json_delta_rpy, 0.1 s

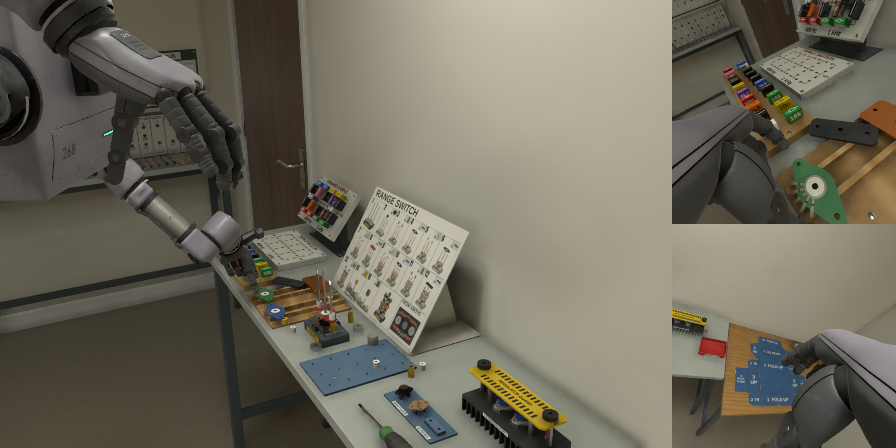R 325 -310 599, 0 0 -100, 100 0 0, 96, tips 15 -12 123, 26 105 124, 5 106 125, -16 106 122, -40 102 103. L 138 619 54, 29 7 -95, 34 -94 4, 55, tips 15 1 124, 25 -93 126, 5 -43 74, -11 -40 66, -27 -38 59. Base. Camera 554 -887 752, -12 94 -33, 99 11 -4

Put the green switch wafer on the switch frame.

{"left": {"grip": 0.61}}
